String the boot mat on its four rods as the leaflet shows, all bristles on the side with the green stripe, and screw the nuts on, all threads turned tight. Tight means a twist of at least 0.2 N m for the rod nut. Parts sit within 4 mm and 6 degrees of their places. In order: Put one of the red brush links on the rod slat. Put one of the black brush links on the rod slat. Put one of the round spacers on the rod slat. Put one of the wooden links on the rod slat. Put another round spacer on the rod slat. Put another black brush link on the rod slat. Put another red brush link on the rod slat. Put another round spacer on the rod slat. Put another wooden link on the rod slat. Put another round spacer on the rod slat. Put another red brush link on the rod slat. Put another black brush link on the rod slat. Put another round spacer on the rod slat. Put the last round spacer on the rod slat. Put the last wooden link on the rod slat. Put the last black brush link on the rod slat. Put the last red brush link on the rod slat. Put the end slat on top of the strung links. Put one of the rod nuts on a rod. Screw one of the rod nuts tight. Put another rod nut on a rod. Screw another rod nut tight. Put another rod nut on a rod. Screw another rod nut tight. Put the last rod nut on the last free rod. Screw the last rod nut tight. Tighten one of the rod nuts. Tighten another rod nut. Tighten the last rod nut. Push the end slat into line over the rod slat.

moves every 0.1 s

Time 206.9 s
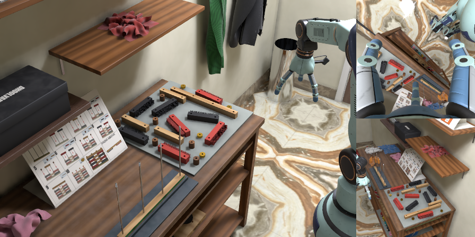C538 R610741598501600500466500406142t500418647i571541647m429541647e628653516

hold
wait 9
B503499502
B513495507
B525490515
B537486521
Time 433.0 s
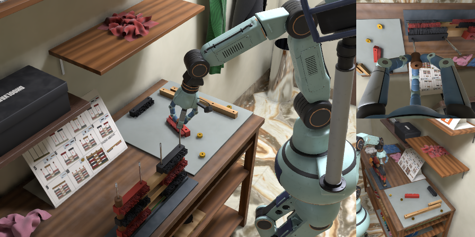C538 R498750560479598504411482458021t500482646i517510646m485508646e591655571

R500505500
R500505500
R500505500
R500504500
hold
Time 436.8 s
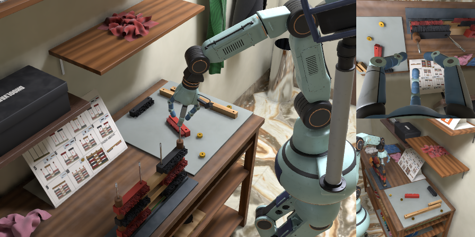C538 R498747565479598504412482457044t500469646i526515646m474515647e592654572

R499498548502496498500
R499512554502495499500
R500521555502494499500m499500500
R501525554502494498500
R502528554503495498500
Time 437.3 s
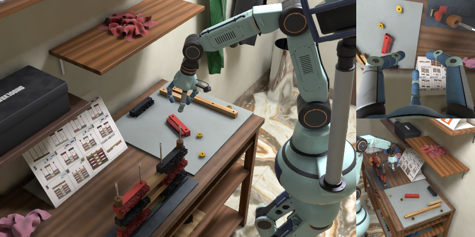C538 R498753594482598504416486448051t500466646i529517646m471517647e588656577

R503531552503495499500
R504534551502495499500
R505535550502495498500
R505536549503494498500
R505536548503494499500
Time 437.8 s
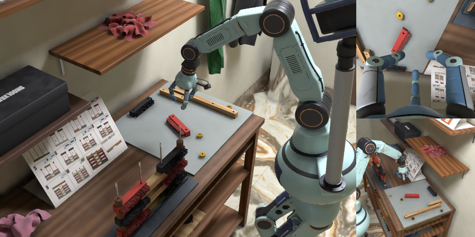C538 R500771622485599505422491439051t500466646i529517646m471517647e577662588

R505535548502495499500
R504535549502495498500
R503535551502495498500
R500532550502495499500
R498530552502494499500
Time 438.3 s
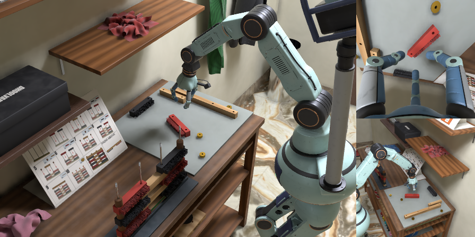C538 R502789646487599506427494432051t500466646i529517646m471517647e565675604

R495526553502494498500
R490522555502495498500
R486518556502495499500
R483513556502494499500
R480509555502494498500
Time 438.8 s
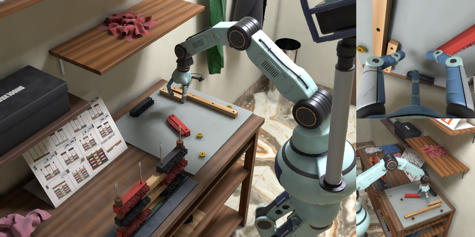C538 R496802679490599506436498423051t500466646i529517646m471517647e557696623

R479505551502495499500
R479503545502496499500
R485501532502497499500
R490501518501498500500
R494499509501499501500
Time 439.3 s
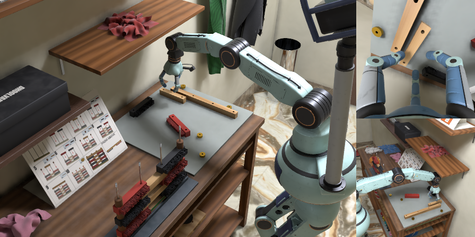C538 R488804700492599507442502419051t500466646i529517646m471517647e553724635

hold
hold
hold
hold
hold
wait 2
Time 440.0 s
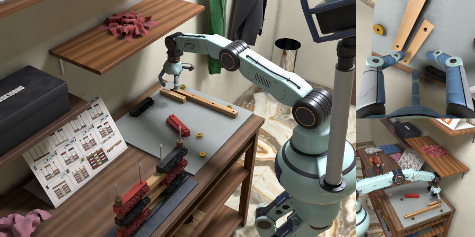C538 R487803701491599508442502419051t500466646i529517646m471517647e553725635

hold
R500504500
R500509499
R500516499
R499521499
R499521499
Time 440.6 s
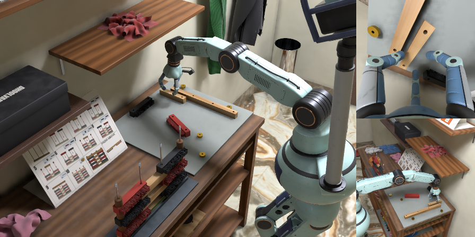C538 R487810701491599508442502419051t500466646i529517646m471517647e552728635

R500517500
R500510500
R500506500
hold
hold
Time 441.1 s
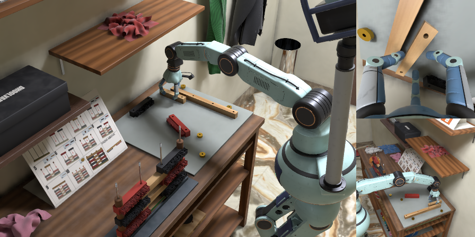C538 R487815701491599508442502419051t500466646i529517646m471517647e552731636

hold
R500500500
R500501500
R500502500
R500502500
R500502500
R500502500
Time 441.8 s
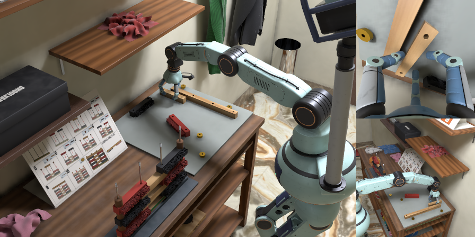C538 R487816701491599508442502419051t500466646i529517646m471517647e552731636

R500502500
hold
hold
hold
R499500499
R498500498
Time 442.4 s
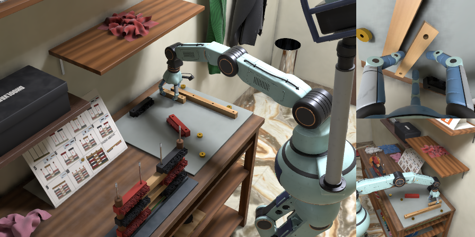C538 R487817700491599508442502419051t500466646i529517646m471517647e552732636

R497501496
R497501495
R496500495
R496500494
R496500494
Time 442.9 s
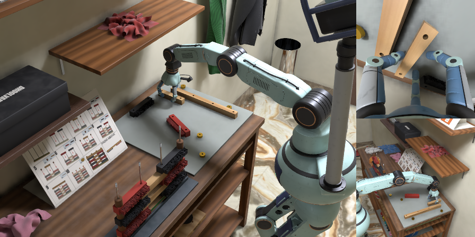C538 R485817697491599508442502419052t500466646i529517646m471517647e551730634

R496499495t500501500
hold
R499499499
R500499499
hold
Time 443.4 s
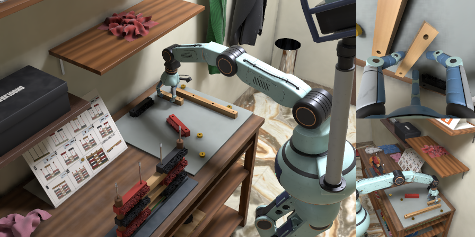C538 R484816696491599508442502419051t500466646i529517646m471517647e550730634

hold
hold
R501494500
R502487500499501499500
R504481499498501498500
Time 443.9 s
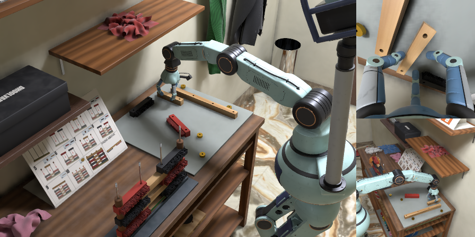C538 R485813696492599507441501419051t500466646i529517646m471517647e550728633

R507478498497500497500
R508481498497499497500
R507488498497500497500
R504494499498500498500
hold
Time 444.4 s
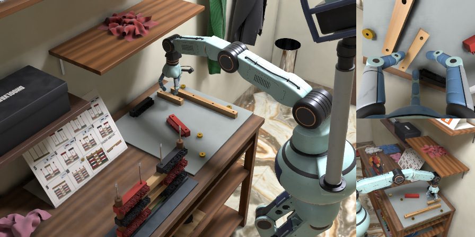C538 R488805695497600503442500419051t500466646i529517646m471517647e551726634

R501500500
hold
hold
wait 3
R499504501
R497510502501500501500
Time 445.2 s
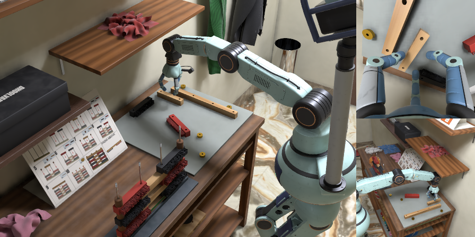C538 R488805695497600503442500419051t500466646i529517646m471517647e551727634

R496517503502500502500
R497522503502501502500
R498523503
R498521502
R499515501
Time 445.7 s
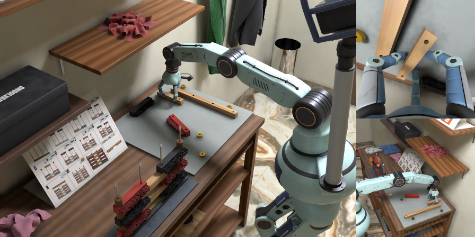C538 R486816697495600505441501419051t500466646i529517646m471517647e550733635

R500509500
R500503500
R500501500
hold
hold
Rt500512500i490494500m510494500
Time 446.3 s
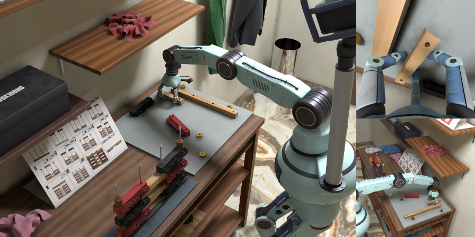C538 R486819697495600505441501419051t500466646i529517646m471517647e550735635

Rt500503499i496498499m505498499
Rt500503500i497498500m504498500
Rt500500501i496497500m505497500
Rt500499500i497498500m504497500
Rt500499500i496498500m504497500
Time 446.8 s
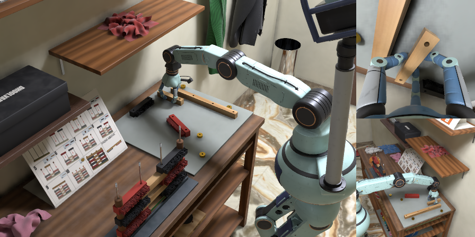C538 R486819697495600505441501419036t500472647i522513647m478513647e550735635

Rt500503499i498499499m503498499
Rt500508498i494497497m506496497
Rt500509498i493496497m507495496
hold
Rt500507498
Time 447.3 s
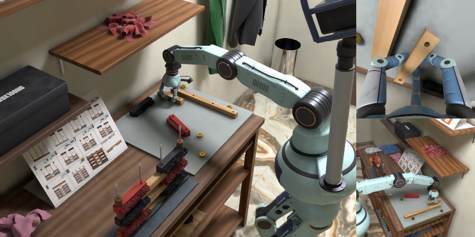C538 R486819697495600505441501419028t500474646i517512645m483511645e550735635

Ri498495499
Rm503496499
hold
hold
R500493500i497496498m504496498
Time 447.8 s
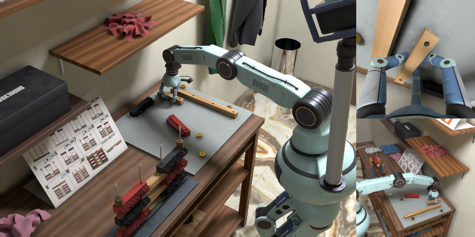C538 R486819697495600505441501419028t500473647i517511645m484511645e550735635

R501485498
R503478490500502500500
R506474479500505500500
R511476465499508499500
R515481453499510499500
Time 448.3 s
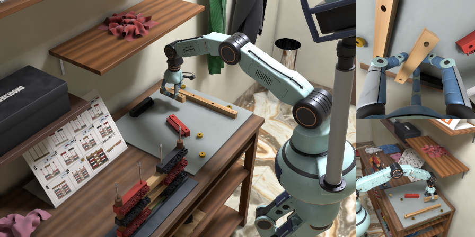C538 R490807685495600505434501425027t500473647i516511645m485512645e551714629

R518485447499512499500
R519486445498513499500m502495499
R518485444498513498500
R517484442498513498500
R517483443499513498500
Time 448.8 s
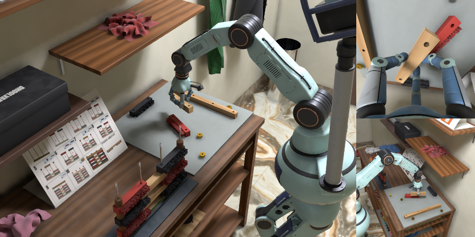C538 R500799654497600505418501443027t500473647i516511645m485511645e557686611

R517481444499513498500
R516480445498513499500
R515480444498514499500
R514479445498513498500
R512478445499513498500
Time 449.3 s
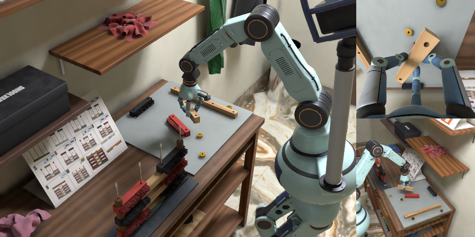C538 R509787624500600504406501465027t500473647i516511645m485511645e567669594

R511477444499513498500
R510478445498513498500
R508477445498513498500
R506476443499513498500
R503477444499513499500
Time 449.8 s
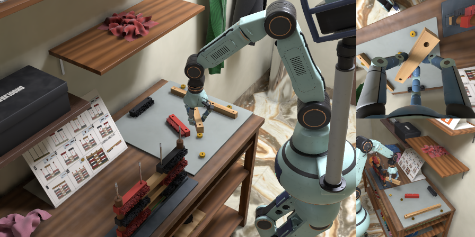C538 R514774593503600504401503490027t500473647i516511645m485511645e579660580

R501477443499513499500
R499477444499513498500
R495477444499513498500
R492477443499513498500
R489478442499513498500
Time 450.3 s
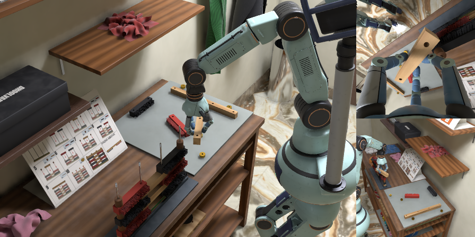C538 R512762563506600503401505514027t500473647i516511645m485511645e585657572

R485478443499513498500
R481478444499514498500
R478479446500514499500
R476480448500513499500
R473480449500513498500
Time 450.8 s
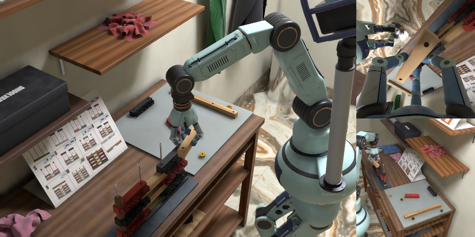C538 R501750533509600502408507539027t500473647i516511645m485511645e576662562

R471481452500512498500
R470482455500512499500
R473484461500511499500
R480489473500507500500
R487493484500504500500
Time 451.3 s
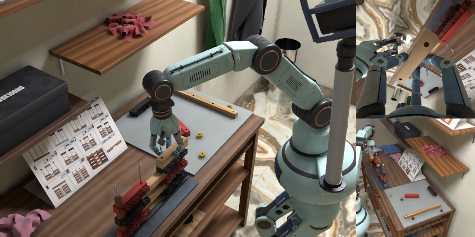C538 R488742513511599501417508556027t500473647i516511645m485511645e560675550

R494497493
hold
hold
hold
hold
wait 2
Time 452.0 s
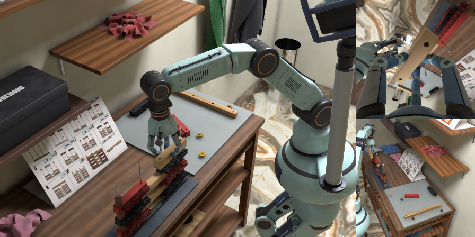C538 R487742511511599501418508556027t500473647i516511645m485511645e559677548

R497500503
R493500506
R487502510501501500500
R481504513502501501500
R477504516502501501500
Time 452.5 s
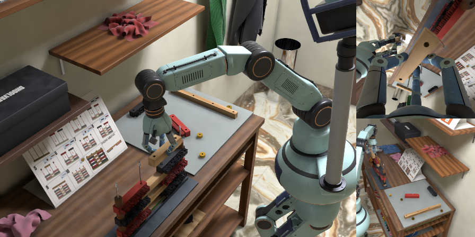C538 R481743516510599502418507557027t500473647i516511645m485511645e555681549

R475504518502501500500
R477505517502500500500
R481507514502500501500
R488508509
R494508504501500500500
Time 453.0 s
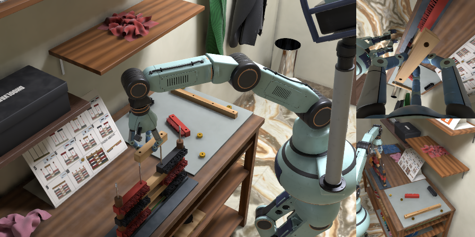C538 R470746524510599505419505558027t500473647i516511645m485511645e546691549

R497506502
R499504500
hold
hold
hold
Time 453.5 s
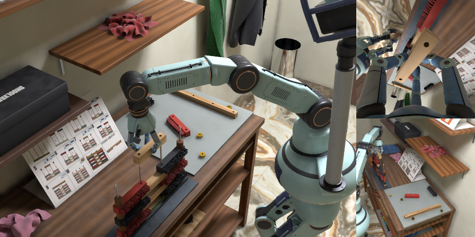C538 R469748524510599506419505558027t500473647i516511645m485511645e545692549

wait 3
R500501500
R500503500
R499504500
R499504500499500500500
R500505500
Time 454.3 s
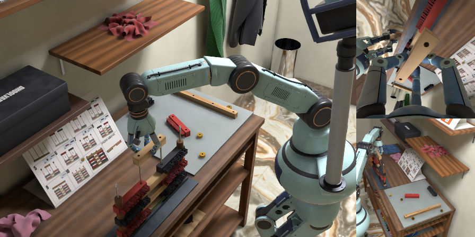C538 R469750524510599505419505558027t500473647i516511645m485511645e545692549

R501505500
R500505500
R500505500
R500504500
hold
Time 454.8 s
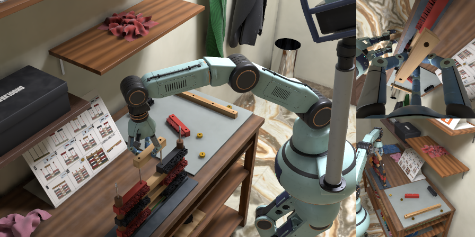C538 R469752524510599505419505558027t500473647i516511645m485511645e545692549

hold
hold
R500507500
R500516500
R500528500
R500538500
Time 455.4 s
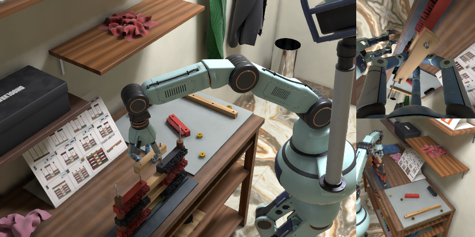C538 R469762524510599505419505558027t500473647i516511645m485511645e545692549

R500537500
R500532500
R500520500
R500509500
R500503500500500500500
